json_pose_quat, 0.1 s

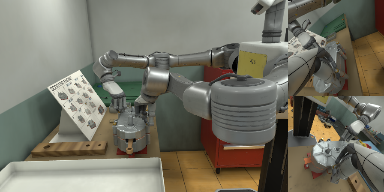R 683 -70 893, 0 0 -100, -61 79 0, 8, tips 17 33 122, 18 69 123, 7 46 80, -11 43 71. L 551 75 893, -1 1 -100, -43 90 1, 9, tips 17 -33 123, 18 -69 124, 7 -47 80, -10 -43 71. Base. Camera 546 822 1243, 2 -96 -30, -100 -1 -4
{"right": {"position": [0.683, -0.070, 0.893], "rotation": [0.003, -0.321, 0.947, 0.001], "gripper": 0.008, "thumb": [0.017, 0.033, 0.122], "index": [0.018, 0.069, 0.123], "middle": [0.007, 0.046, 0.080], "ring": [-0.011, 0.043, 0.071]}, "left": {"position": [0.551, 0.075, 0.893], "rotation": [0.003, 0.220, -0.976, -0.006], "gripper": 0.009, "thumb": [0.017, -0.033, 0.123], "index": [0.018, -0.069, 0.124], "middle": [0.007, -0.047, 0.080], "ring": [-0.010, -0.043, 0.071]}, "base": [0.000, 0.000, 0.000]}

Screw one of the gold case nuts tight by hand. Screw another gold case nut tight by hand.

{"right": {"position": [0.682, -0.070, 0.892], "rotation": [-0.002, -0.356, 0.934, -0.003], "gripper": 0.001, "thumb": [0.018, 0.038, 0.122], "index": [0.019, 0.064, 0.124], "middle": [0.007, 0.047, 0.080], "ring": [-0.011, 0.043, 0.070]}, "left": {"position": [0.551, 0.075, 0.892], "rotation": [0.000, 0.247, -0.969, 0.001], "gripper": 0.000, "thumb": [0.018, -0.039, 0.123], "index": [0.019, -0.065, 0.124], "ring": [-0.010, -0.044, 0.070]}}
